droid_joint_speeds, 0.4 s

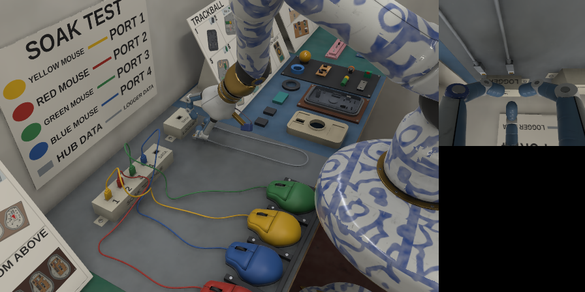R joints -24 53 -40 121 -45 -36 -3, 579 -72 58, 58 -3 -81, 42 86 27, 25, tips 0 -21 133, 18 10 133, -17 10 132. Torso joints 586. Base. Camera 131 616 675, 37 -66 -65, -87 -49 0

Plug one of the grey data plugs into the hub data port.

[0.02, 0.20, 0.05, -0.06, 0.17, -0.10, -0.08, 0.83, 0.000, 0.000, 0.000, 0.000, 0.000, 0.000, 0.000, 0.000, 0.000, 0.000, 0.000, 0.000, 0.000]
